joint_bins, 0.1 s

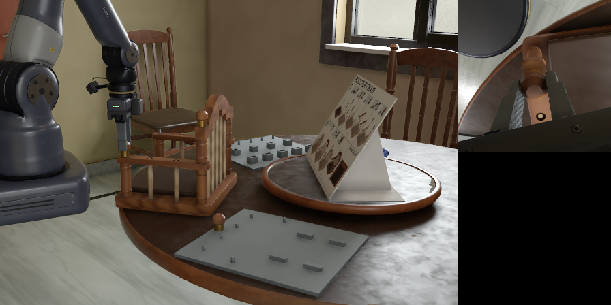R joints -29 24 123 0 33 61, 305 139 164, 0 0 -100, 52 85 0, 27. Torso joints 546. Base. Camera -83 -1221 535, 43 86 -27, 90 -44 1

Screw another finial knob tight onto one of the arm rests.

128 128 128 128 128 171 1 128 128 128 128
